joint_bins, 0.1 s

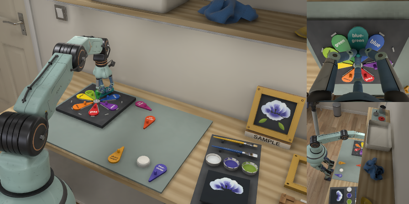R joints -20 65 39 -4 67 141, 647 236 68, 3 0 -100, -50 -87 -1, 7, tips 0 -11 146, 11 7 145, -9 6 145. Torso joints 282. Base. Camera -472 -698 912, 73 42 -54, 50 -86 1

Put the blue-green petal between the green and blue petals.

128 127 133 127 123 129 0 128 128 128 128 128 128 128 128 128 128 128 128 128
